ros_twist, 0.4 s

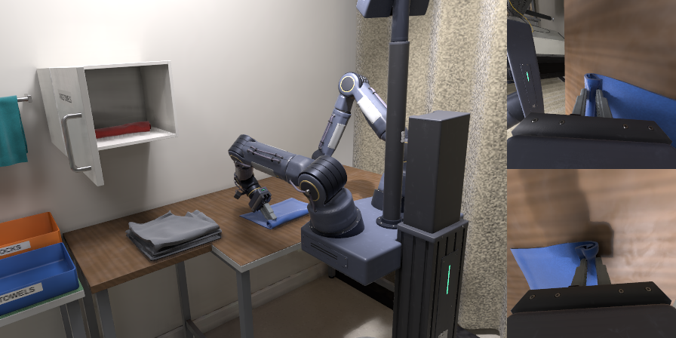R 440 -113 21, 18 1 -98, -98 -6 -18, 16. L 449 112 29, -77 -6 -64, 64 4 -77, 17. Base. Camera -726 942 665, 81 -52 -28, -55 -83 -6

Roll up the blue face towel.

right_twist: {linear: {x: 0.000, y: 0.000, z: 0.000}, angular: {x: 0.00, y: 0.00, z: 0.00}}
right_gripper: {position: 0.014}
left_twist: {linear: {x: 0.029, y: 0.001, z: 0.013}, angular: {x: 0.02, y: -0.18, z: 0.00}}
left_gripper: {position: 0.017}
cmd_vel: {linear: {x: 0.000, y: 0.000}, angular: {z: 0.000}}
